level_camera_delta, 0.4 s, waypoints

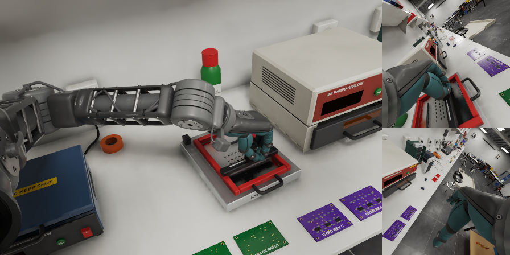R 298 213 277, 0 100 0, 92 0 38, 96, tips 15 -12 123, 21 106 124, 4 106 125, -13 107 122. L 108 469 493, 15 99 8, -89 17 -43, 0, tips 16 -44 121, 21 -52 125, 3 -58 126, -12 -58 122. Camera 1505, -5 61 79, 100 8 0

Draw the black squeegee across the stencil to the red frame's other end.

R499501499 L503502485500500500500t501490496i499509496m501510496r500504499
